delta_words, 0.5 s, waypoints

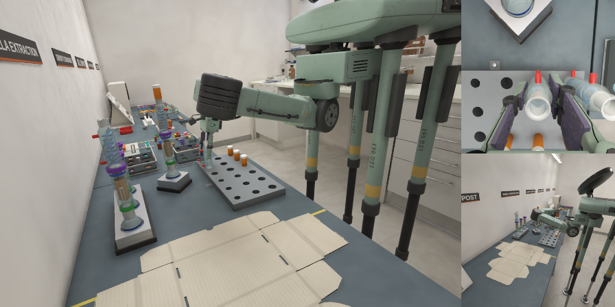R -123 330 890, -19 98 -9, -40 0 92, 33. Base. Camera 1200, -3 36 93, 100 8 0

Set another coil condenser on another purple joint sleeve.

R left 1 up 69 near 8 close 5 B500500500
